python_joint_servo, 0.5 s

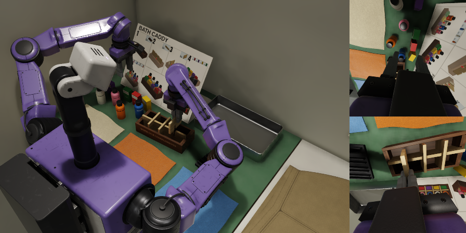R joints 84 7 110 81 -46 -138 -62, 491 39 118, 0 0 -100, -10 99 0, 7. L joints 143 54 47 94 82 112 -98, 504 326 202, 0 0 -100, 100 -2 0, 45. Torso joints 611. Base. Camera -251 -552 1062, 55 45 -70, 63 -78 0
right.servo_j([1.471, 0.123, 1.920, 1.409, -0.807, -2.416, -1.077])
right.gripper.move(0.007)
left.servo_j([2.497, 0.936, 0.826, 1.637, 1.428, 1.959, -1.718])
left.gripper.move(0.045)
torso.move(0.611)
base.move(0.000, 0.000, 0.000)

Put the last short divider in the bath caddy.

right.servo_j([1.448, 0.121, 1.927, 1.412, -0.831, -2.417, -1.079])
right.gripper.move(0.000)
